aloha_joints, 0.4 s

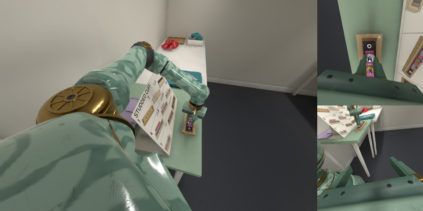R joints -39 42 11 129 -93 52 -94, 276 -215 70, 42 81 -42, 89 -45 3, 110. L joints 100 53 -123 97 107 -69 93, 468 329 44, -1 0 -100, -51 86 0, 20. Torso joints 330. Base. Head 60 45. Camera 110 71 569, 35 62 -70, 87 -50 0
[1.741, 0.932, -2.152, 1.690, 1.866, -1.211, 1.624, 0.18, -0.687, 0.726, 0.187, 2.244, -1.622, 0.912, -1.647, 1.00, 0.330, 0.000, 0.000, 0.000, 1.048, 0.779]

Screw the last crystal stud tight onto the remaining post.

[1.780, 0.919, -2.210, 1.690, 1.882, -1.171, 2.499, 0.18, -0.687, 0.726, 0.187, 2.244, -1.622, 0.912, -1.647, 1.00, 0.330, 0.000, 0.000, 0.000, 1.048, 0.779]
